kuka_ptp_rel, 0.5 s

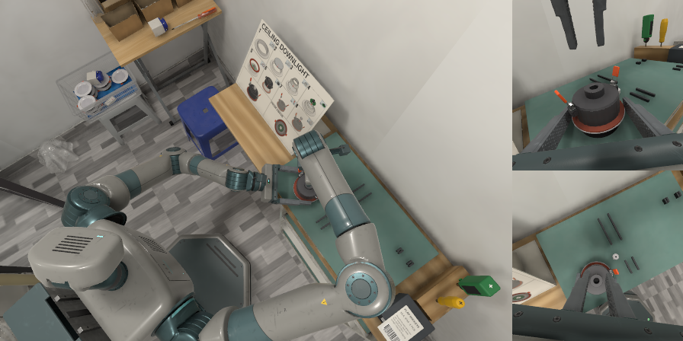R joints 118 29 -109 99 -79 85 114, 638 -166 180, 16 -14 -98, -74 -67 -3, 33. L joints 41 15 -57 117 16 -56 -150, 621 -147 55, 63 -70 -32, -74 -67 0, 104. Torso joints 643. Base. Camera 312 -281 1141, 20 27 -94, 69 -72 -6

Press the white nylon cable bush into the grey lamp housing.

R: PTP_REL {A1 -1.33, A2 14.65, A3 1.91, A4 12.82, A5 -12.67, A6 -12.55, A7 -39.05}
L: PTP_REL {A1 -0.02, A2 0.01, A3 0.00, A4 -0.06, A5 0.01, A6 0.08, A7 -0.02}
L: GRIP(101.0)
